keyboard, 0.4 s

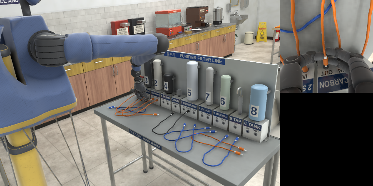R -36 753 1802, 13 95 28, -56 -16 81, 3, tips 0 -16 158, 15 5 160, -15 14 160. Camera 788, -3 36 93, 100 8 0

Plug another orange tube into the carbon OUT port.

> d1 x3 thumb 0 3 -2 index 0 -2 -1 middle 0 -2 -1
